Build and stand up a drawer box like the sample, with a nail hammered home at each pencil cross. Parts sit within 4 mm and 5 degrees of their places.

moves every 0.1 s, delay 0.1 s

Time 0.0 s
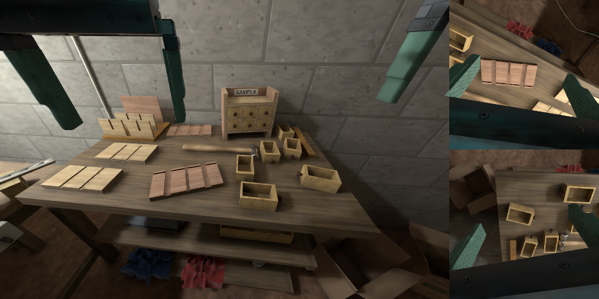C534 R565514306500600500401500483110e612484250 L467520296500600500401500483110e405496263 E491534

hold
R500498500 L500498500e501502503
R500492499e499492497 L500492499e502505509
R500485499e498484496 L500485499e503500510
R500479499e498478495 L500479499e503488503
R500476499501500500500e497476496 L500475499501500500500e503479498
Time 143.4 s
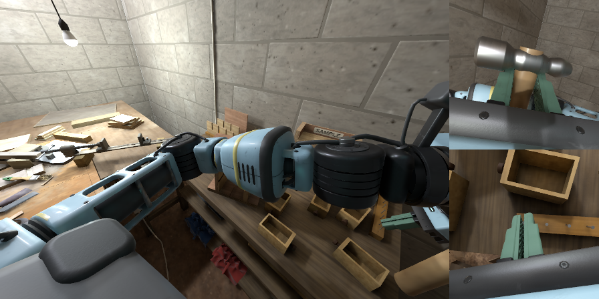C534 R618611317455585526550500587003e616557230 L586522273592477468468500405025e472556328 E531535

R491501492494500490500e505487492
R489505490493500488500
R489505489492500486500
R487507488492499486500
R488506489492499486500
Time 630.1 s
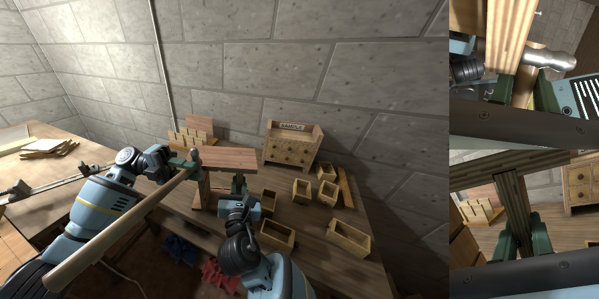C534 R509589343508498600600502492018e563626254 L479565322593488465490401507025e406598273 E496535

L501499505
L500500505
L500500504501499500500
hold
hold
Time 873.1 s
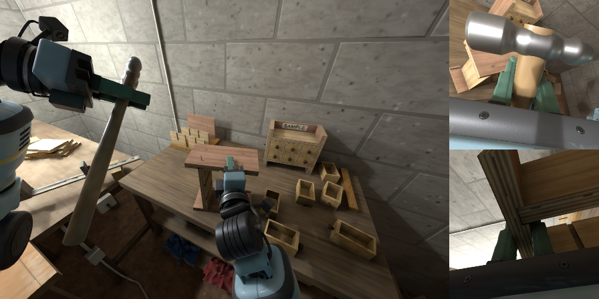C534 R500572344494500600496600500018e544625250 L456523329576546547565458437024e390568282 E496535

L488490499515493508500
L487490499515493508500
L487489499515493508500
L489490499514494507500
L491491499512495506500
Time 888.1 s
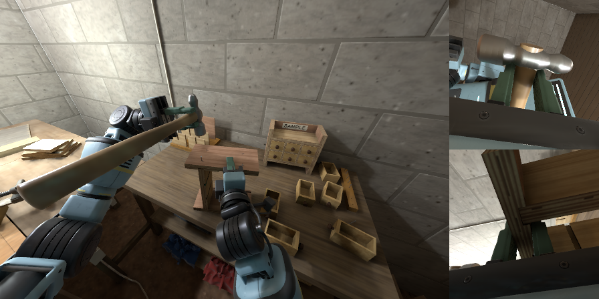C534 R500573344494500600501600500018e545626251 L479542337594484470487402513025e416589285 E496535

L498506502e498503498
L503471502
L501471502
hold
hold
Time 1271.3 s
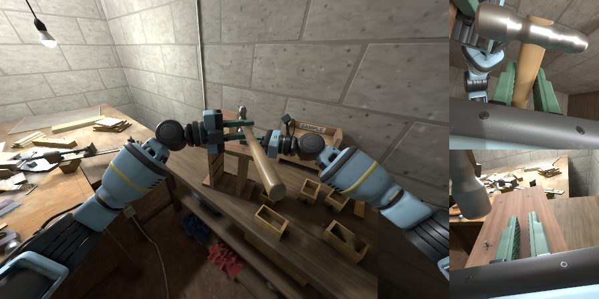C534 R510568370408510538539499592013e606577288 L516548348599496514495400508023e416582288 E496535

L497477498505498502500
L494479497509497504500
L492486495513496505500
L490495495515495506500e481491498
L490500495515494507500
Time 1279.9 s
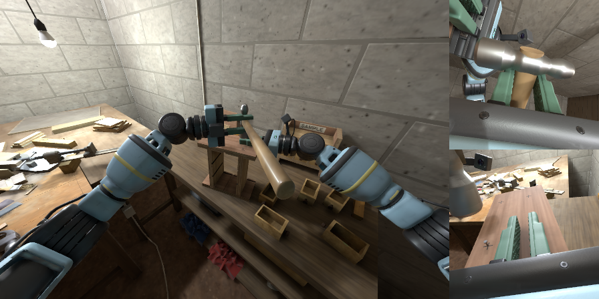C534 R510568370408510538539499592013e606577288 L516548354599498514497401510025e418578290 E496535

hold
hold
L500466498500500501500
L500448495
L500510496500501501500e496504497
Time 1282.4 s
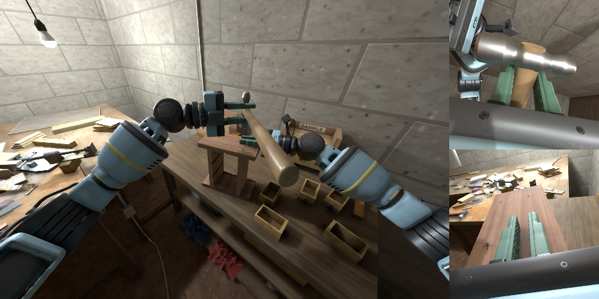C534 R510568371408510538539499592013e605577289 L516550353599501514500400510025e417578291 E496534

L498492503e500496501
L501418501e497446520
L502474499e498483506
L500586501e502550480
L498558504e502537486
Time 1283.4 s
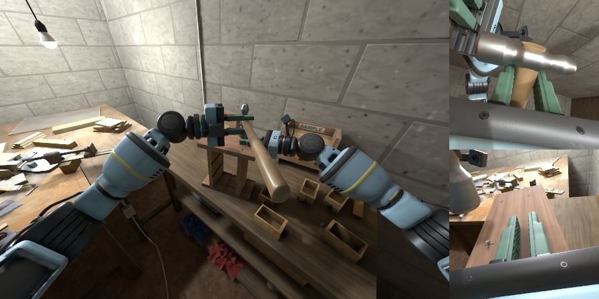C534 R510568370408510538539499592013e606577289 L516558352599499513498401510025e418584288 E496534

L500471501e498481508
L502466502e497477510
L501484501e499489504
hold
L499499502
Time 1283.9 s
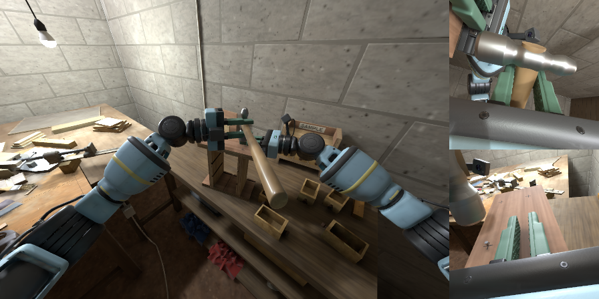C534 R510568370408510538539499592013e606577288 L516550352599500513499401510025e417579290 E496535

hold
hold
L501478499
L501445497499500500500
L501480497e497487504
L501569500499500500500e498539485
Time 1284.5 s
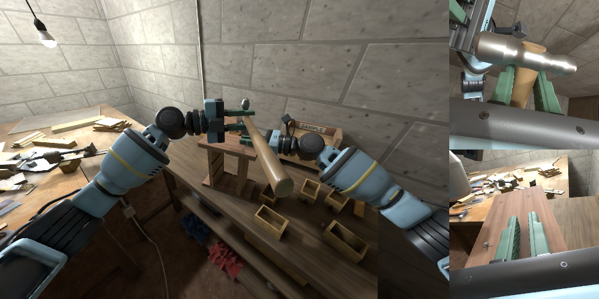C534 R510568370408510538539499592013e606577288 L516535351599500513498401510025e417571292 E496535

L499592504
L499491502
L501417500e498445521
L502474499e497481507
L500584502e502548481
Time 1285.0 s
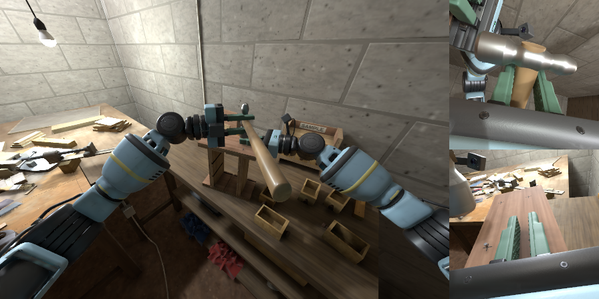C534 R510568370408510538539499592013e605577288 L516537351599500513499401511025e416573292 E496535

L499560504e502537487
L500443501e499466513
L501429501
L502522499
L500592503499500500500e503555479
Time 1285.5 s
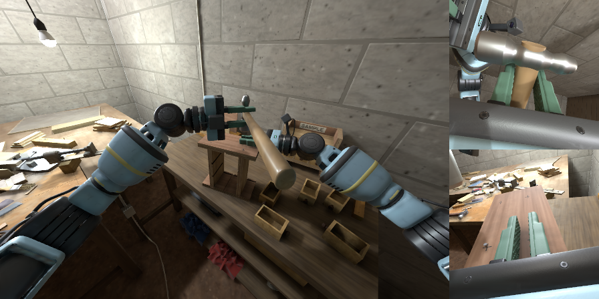C534 R510568371408510538539499592013e605578289 L516541351599501513499401511025e416577291 E496535

L499517503e500509497
L499418501e497446521
L501456501e498472511
L501569501e502540484
L499577504
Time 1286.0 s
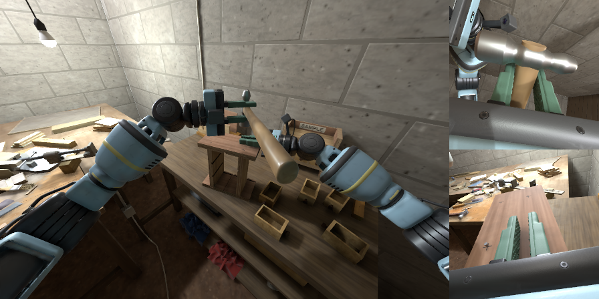C534 R510568371408510538539499592013e605578289 L516546351599502513500401511025e416581290 E496534

L499467502
L501421501e497448520
L502497499e498495501
L500590503e502552479
L499539504e501525491
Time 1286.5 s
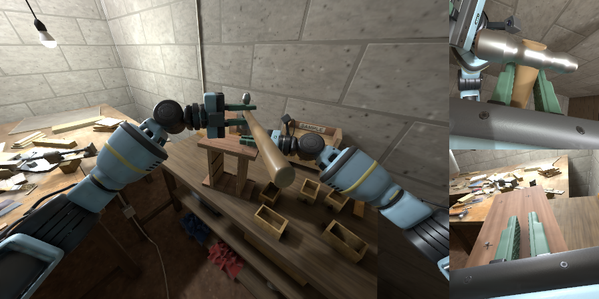C534 R510568371408510538539499592013e605578289 L516552352599502513500401512025e416584289 E496534

L500425501e499455518
L501440500e497461515
L501548499e501527488
L499588504e503553480
L499490503e500495502
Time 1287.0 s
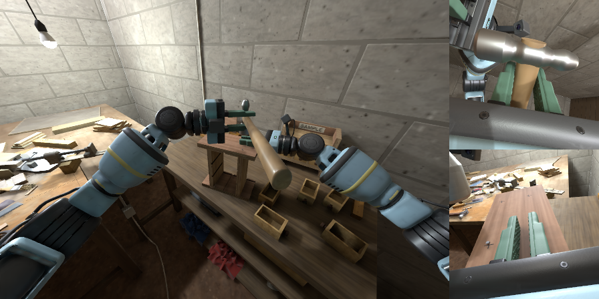C534 R510568371408510538539499592013e605578289 L516558351599501513500401512024e417585288 E496534

L501418501e498447521
L502472499e498482507
L501582501e503548481
L498576504
L499489502
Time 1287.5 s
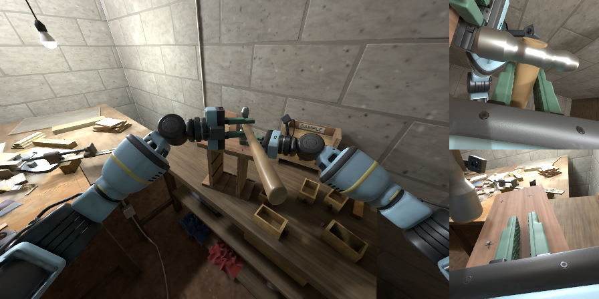C534 R510568370408510538539499592013e606577289 L516559351599498513497401510025e418586287 E496534

L501466503
L501474500
hold
hold
hold
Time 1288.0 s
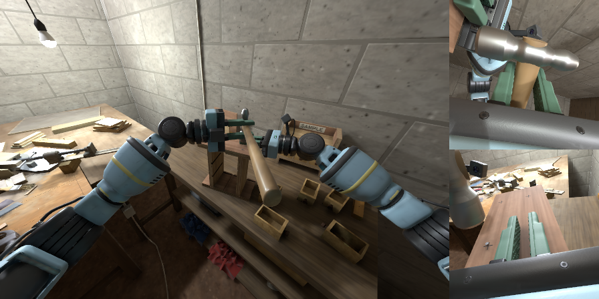C534 R510568370408510538539499592013e606577288 L517550351599501513499401512024e417579290 E496535

hold
L500465499502500500500e497477508
L499446496503500500500e496466511
L499509497e497506497
L500600502e502560476
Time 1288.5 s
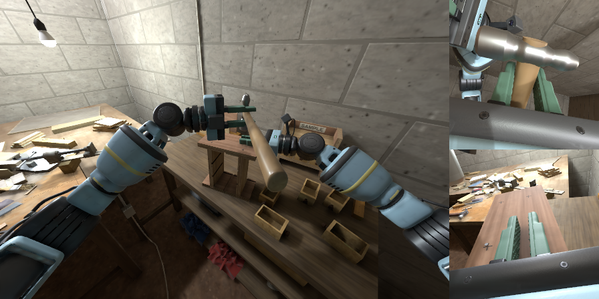C534 R510568371408510538539499592013e605577289 L516542350599501513500400508024e415574292 E496535

L500561504e502538486
L501441501e499465514
L501428501e497452519
L501520499e500511495
L499592503e503556478
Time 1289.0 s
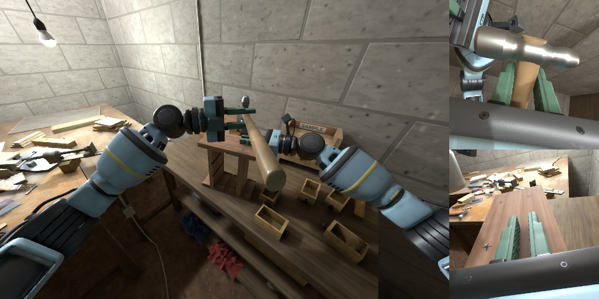C534 R510568370408510538539499592013e605578289 L516541350599501513500400508024e415578290 E496535

L499516503e501511496
L501418501e498447520
L502457500e497471511
L501570501e502541483
L498577504e502549481
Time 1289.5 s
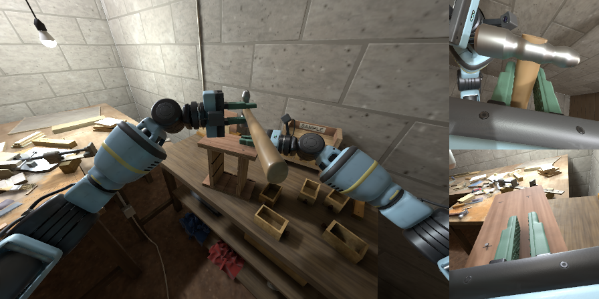C534 R510568371408510538539499592013e605578289 L516546350599502513501400509024e415582289 E496534

L499467502e499481508
L501421501e495445521
L502496499501500501500e499496501
L500591502e503554477
L498541504e501526490
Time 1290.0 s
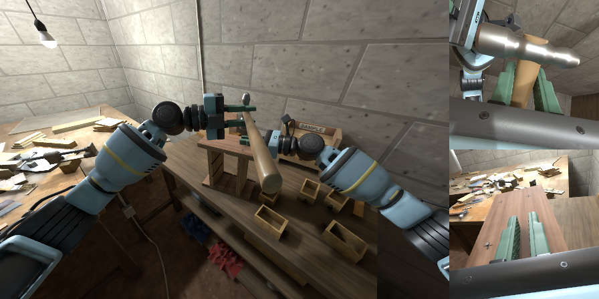C534 R510568371408510538539499592013e605578289 L516552350599502513501400508024e415585288 E496534

L500423501e499454519
L502441501e497460516
L502547499e501527488
L499588504e503554479
L498493503e500497502
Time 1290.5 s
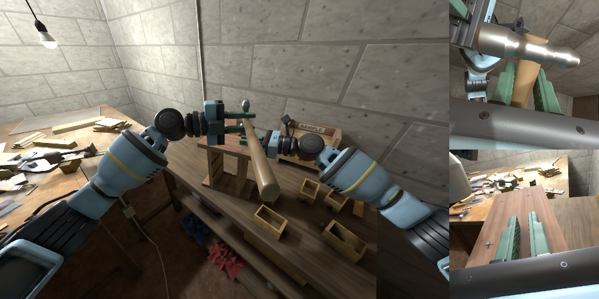C534 R510568370408510538539499592013e605578289 L516558350599501513500400509025e416586287 E496534

L501417501e497445522
L502473500e498482507
L501584501e503549479
L498560504e502538485
L499443502e499466514
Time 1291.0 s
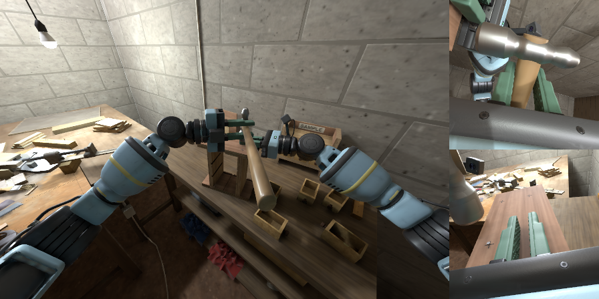C534 R510568370408510538539499592013e606577289 L516559349599499513498400508026e416586287 E496535

L501428502
L502519499
L499595503e503557477
L499545503e500526489
L500471501e497480508
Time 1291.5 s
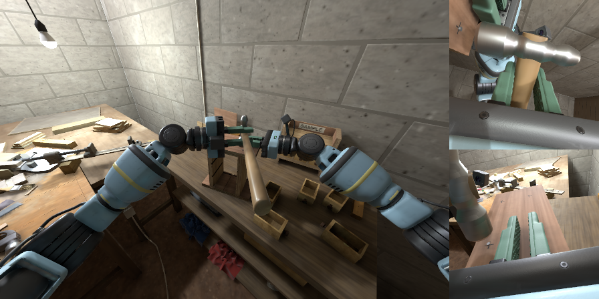C534 R510567370408510538539499592013e606577288 L516559350599498513497400507026e416586287 E496535

L502466501e497476510
L501484500
hold
hold
hold
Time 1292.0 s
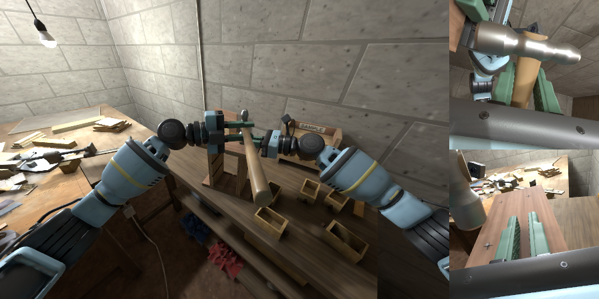C534 R510568370408510538539499592013e606577288 L516550350599500513499400509024e416580289 E496535

L500494501
L499465498503500503500
L499450495506501507500
L499513497e493499498
L499599503501499502500e497554478
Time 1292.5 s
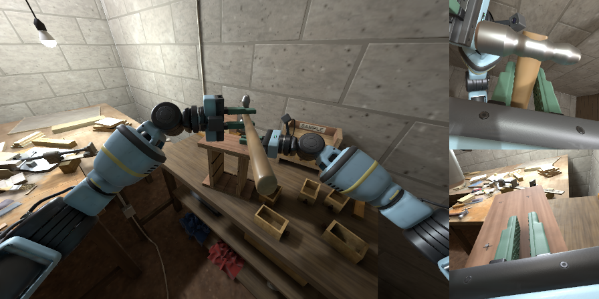C534 R510568370408510538539499592013e606577288 L516537348599505513505400503024e414572292 E496535

L499561504e499537486
L500442501e500465514
L501426500e499452519
L502523499e500512495
L500592503499500499500e502555479
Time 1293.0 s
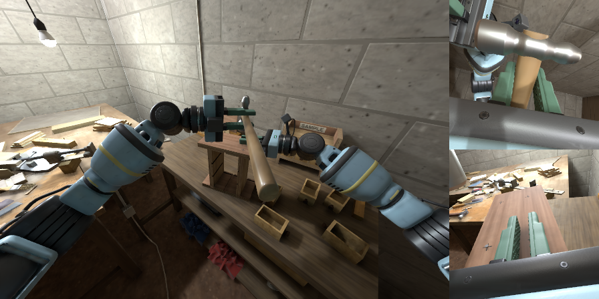C534 R510568371408510538539499592013e605578289 L516548348599507514507400502024e413575291 E496534

L498517504e500511496
L500416501e500447520
L502455500e499470512
L502570500e501541484
L498577505
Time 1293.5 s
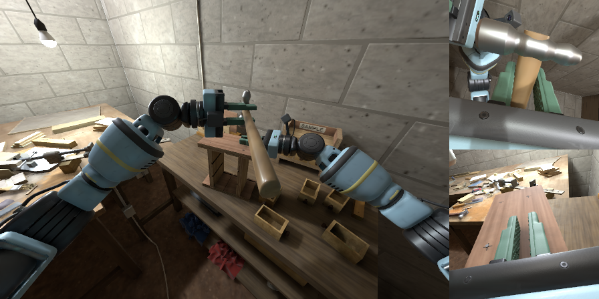C534 R510568371408510538539499592013e605578289 L516547348599507513507400503024e413580289 E496534

L498467502e500481508
L501419500e498446520
L502496499e499496501
L500592503e502554479
L498542504e501526491
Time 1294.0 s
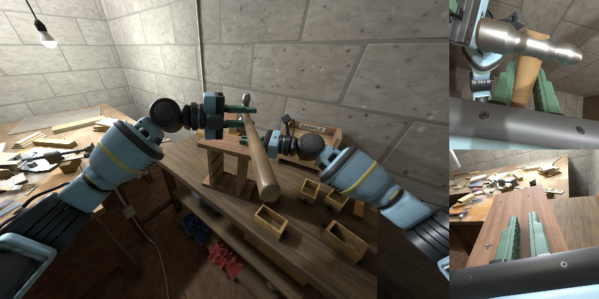C534 R510568370408510538539499592013e605577289 L516560349599506513506400503024e413582288 E496534

L500423501e500454518
L502439501e499460516
L502545499e500525490
L499594504e501557478
L498525503e500516494
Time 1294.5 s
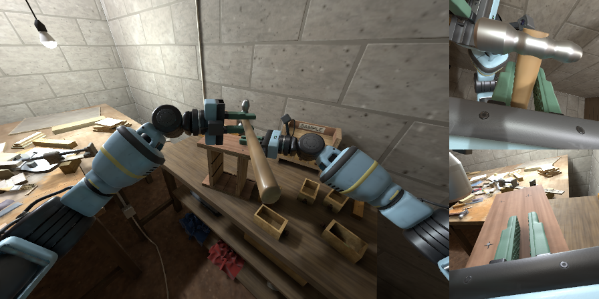C534 R510568370408510538539499592013e605577289 L516558348599507513506400504024e414584287 E496534

L500467501e498477510
L501466500e498477509
L501489500
hold
hold
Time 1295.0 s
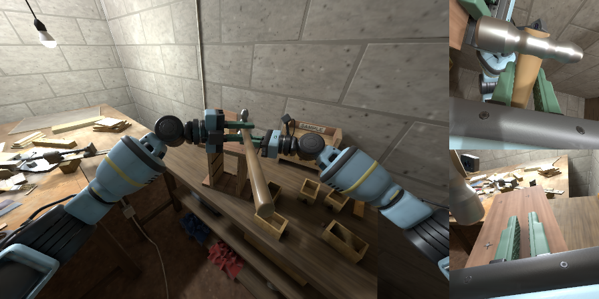C534 R510568370408510538539499592013e606577288 L516551348599506513506400503024e413577290 E496535

hold
R505508501497500494503 L500489501
R512501502497500491500 L499480500502500500500
R526497503497502490500 L495479497507499502500
R540494503498504490500 L491486493512497503500
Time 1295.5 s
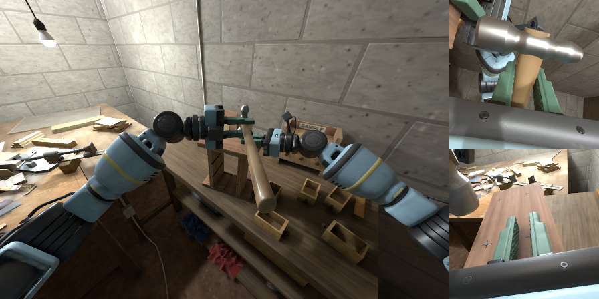C534 R514567370409518538539499592016e609572287 L516546348599506513506400501024e412574290 E496535

R549491503498506490500 L488491491515496504500
R552491503498506490500e525476485 L488495490516497504500e481496495
R553493503497506491500e523477484 L487497491517497504500
R553496503497506491500 L487498491517497505500
R553498501496506490500 L487497491517496505500
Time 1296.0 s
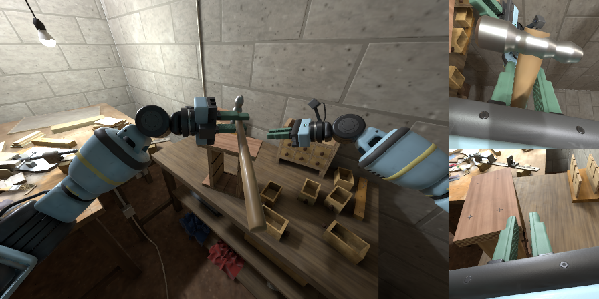C534 R541563372419535547548495587016e622560279 L509542343597509522515405473024e402572287 E496535

R553501499496507490500 L488496490517496504500
R554503499495507491500 L488497490517497504500
R554505498495506491500 L487497491517497504500
R554507497495506491500 L487496491517496504500
R553510496494507492500 L487496490517496505500
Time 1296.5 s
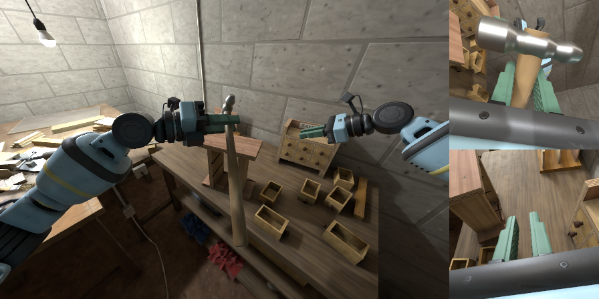C534 R570564372432552552557493582016e629555271 L502540338595509532525420445024e393572282 E496535

R552513494494507493500e510492486 L488497490516497505500e483495490
R551516493494507493500 L487497491516497504500
R551518492493507493500 L487496491517496504500
R550520492493506493500 L488497490517496504500
R550520491493506493500 L488495490517496504500
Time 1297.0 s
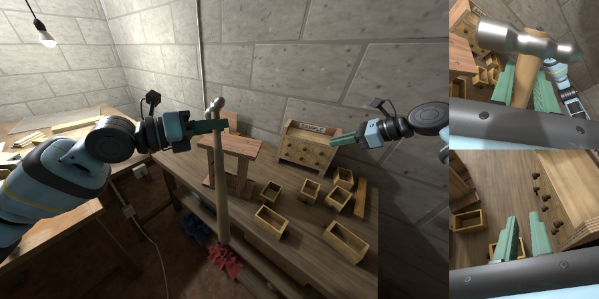C534 R598573369447566553567494574016e634553264 L495539333591505540536444426024e385571277 E496535

R549521490493507493500 L487496491517497505500
R548523489492507494500 L487496491517497505500
R547525488492507495500 L487496490517496504500
R546527487492507495500 L488495490517496504500
R546527486492506495500 L488495490517497504500
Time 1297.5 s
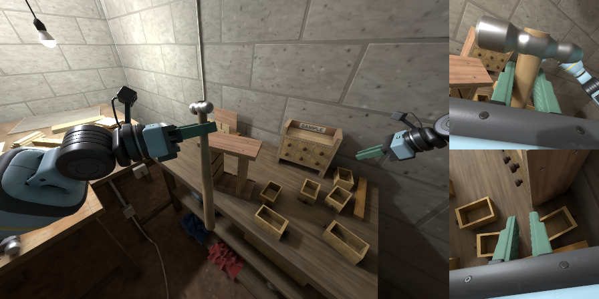C534 R624585364461578549575496566016e635553261 L488537328588499547545474415024e378572270 E496535

R545526487492506496500e499500500 L489496491515497504500
R541526489493506496500e498501503 L490497493512497504500
R529527494495505497500e497503505 L493497494510498503500
R516530498497503498500 L495497495508499502500
R505526502 L497499498504499501500
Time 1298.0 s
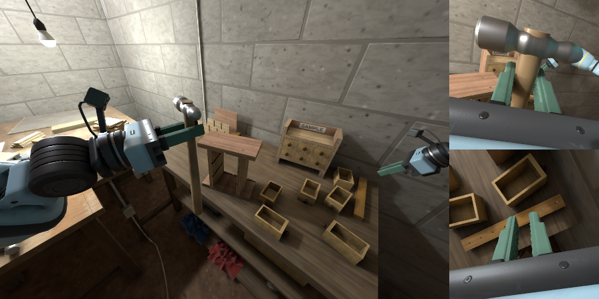C534 R644600359471586542581499559016e634555263 L483535323586493550550498414024e373571265 E496535

R500519503
R499510502
hold
hold
hold
hold
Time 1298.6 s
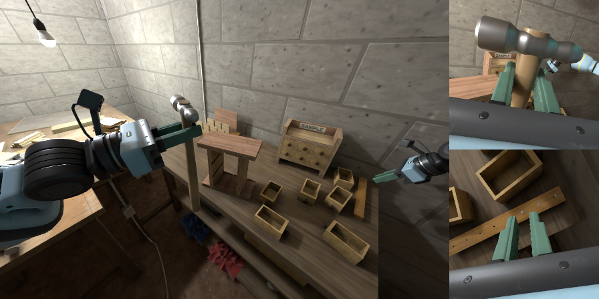C534 R644607359471586542581498558016e633557264 L483535323586493551551500414024e373571265 E496535

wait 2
R498507501 L500500500500500500510
R495516503500500501500 L500500500500500500505
R493522504500501502500 L500500500
R493523505501501502500 L500497500501500500500
R494520505 L500499499499500503500
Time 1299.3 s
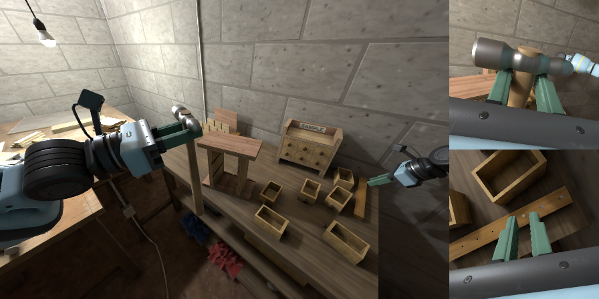C534 R642615361470585543582500558016e632560265 L483535323586493551551500414029e373571265 E496535

R495514505 L500501499497500506500
R498506503 L500500500498500505500
L500500500499500502500
hold
hold
R500500500500500500484 L500499500500500500471
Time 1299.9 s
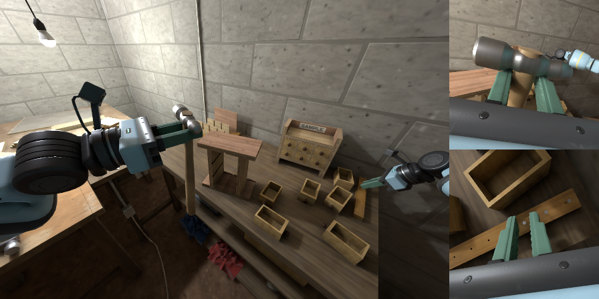C534 R641618363470585543582500558016e631562267 L482535323586500551551500414029e372567265 E496535

hold
hold
hold
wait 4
L500498499
L500498498
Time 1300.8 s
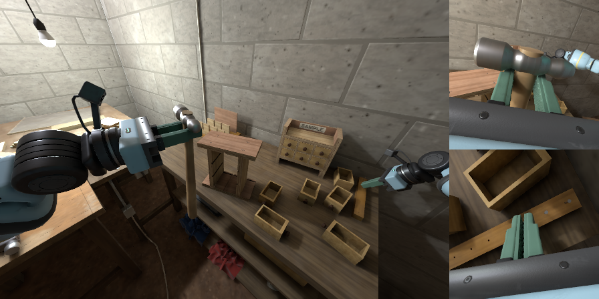C534 R641619363470585543582500558003e631562267 L482535323586500551551500414025e372567265 E496535

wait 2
L500499500
hold
R500497499
R500493500
R500489500
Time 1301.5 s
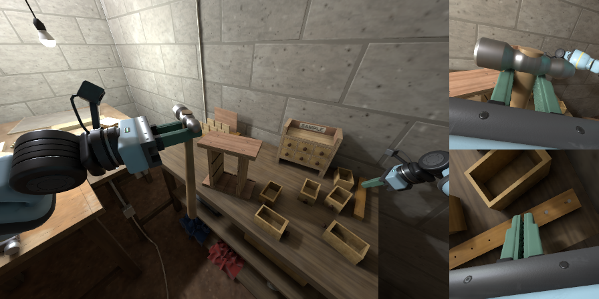C534 R641617363470585543582500558003e631561267 L482535323586500551551500414025e372567265 E496535

R500487499
R499485497
R496483494499500499500
R489489482496500498500
R482498469493500496500
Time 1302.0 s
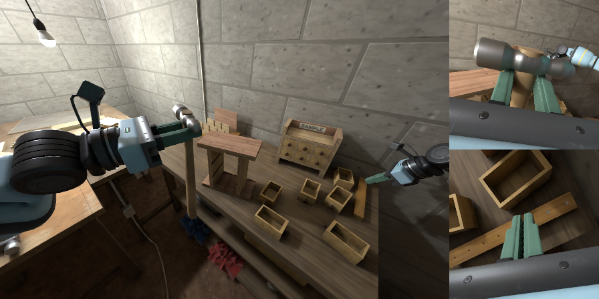C534 R638610359472587541582500557003e634558262 L482535323586500551551500414025e372567265 E496535

R478503460492500495500
R475503457492500495500
R474503456491499495500
R473503457490499494500
R469504463489500493500
